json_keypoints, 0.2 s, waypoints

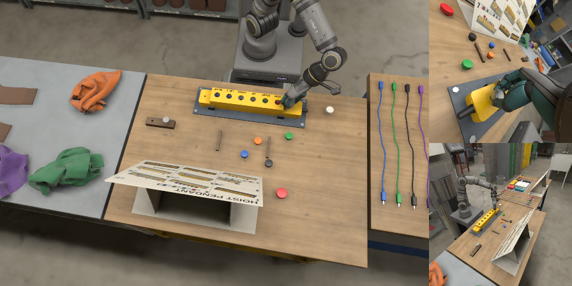R 385 145 66, 1 0 -100, 45 -89 1, 15, tips 8 27 104, 20 52 105, 5 55 105. Base. Camera 956 25 1035, -37 -12 -92, -16 98 -7
{"arm": {"points": [384.0, 145.6, 185.6, 376.9, 160.5, 65.5, 392.4, 129.7, 65.7], "thumb": [8.4, 26.6, 103.8], "index": [20.0, 52.3, 104.8], "middle": [5.2, 55.2, 104.7]}, "base": [0.0, 0.0, 0.000]}

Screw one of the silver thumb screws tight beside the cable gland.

{"arm": {"points": [384.1, 145.2, 185.2, 375.3, 163.4, 65.1, 393.6, 126.4, 65.2], "thumb": [8.1, 23.6, 103.9], "index": [20.5, 55.3, 104.7], "middle": [5.3, 59.2, 104.8]}, "base": [-1.0, 0.0, 0.000]}
